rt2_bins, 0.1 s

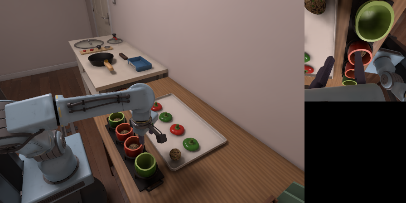R 393 -264 117, 0 1 -100, -89 -46 -1, 49. Camera 223 -631 587, 40 70 -59, 87 -50 0

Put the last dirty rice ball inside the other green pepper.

0 141 118 125 127 129 118 82
